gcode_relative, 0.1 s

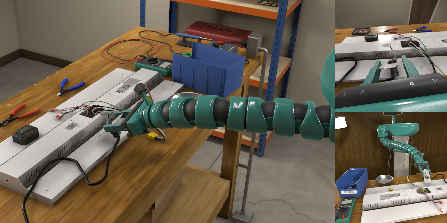R 546 606 96, 66 63 -41, 73 -66 17, 54. Camera -632 850 808, 82 -29 -49, -31 -95 3

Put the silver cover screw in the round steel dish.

G91 G1 X-2.3 Y-5.6 Z0.4 A0.0 B0.0 C-0.5 S49.6
